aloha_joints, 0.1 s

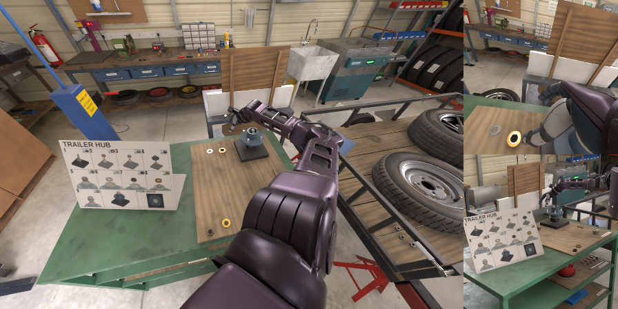R joints -25 73 26 84 59 -45 65, 438 -588 1054, 42 23 -87, 48 -88 0, 64, tips 13 1 104, 20 78 106, 5 77 106, -8 34 55, -18 32 50. Torso joints 793. Base. Head -57 47. Camera 94 -71 1514, 37 -57 -73, -84 -55 0
[-0.438, 1.271, 0.452, 1.468, 1.025, -0.781, 1.133, 0.80, 0.013, 0.001, 0.104, 0.020, 0.078, 0.106, 0.005, 0.077, 0.106, -0.008, 0.034, 0.055, -0.018, 0.032, 0.050, 0.793, 0.000, 0.000, 0.000, -0.992, 0.817]

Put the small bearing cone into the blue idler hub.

[-0.193, 1.201, 0.125, 1.458, 0.744, -0.742, 1.450, 0.80, 0.013, 0.000, 0.105, 0.020, 0.078, 0.106, 0.005, 0.077, 0.106, -0.008, 0.034, 0.055, -0.018, 0.032, 0.050, 0.793, 0.000, 0.000, 0.000, -0.992, 0.817]
